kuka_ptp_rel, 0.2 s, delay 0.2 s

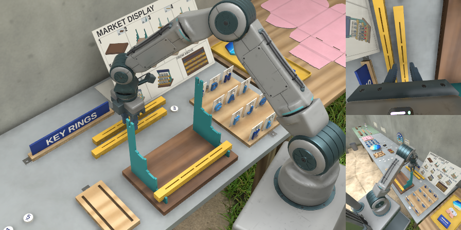R joints 12 44 26 93 -25 49 -50, 613 54 850, -1 -1 -100, -96 27 0, 34. Torso joints 479. Base. Camera -35 821 1895, 38 -59 -71, -84 -54 0

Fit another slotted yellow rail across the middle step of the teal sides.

PTP_REL {A1 -0.23, A2 0.79, A3 -0.39, A4 0.03, A5 -0.33, A6 -0.81, A7 0.21}
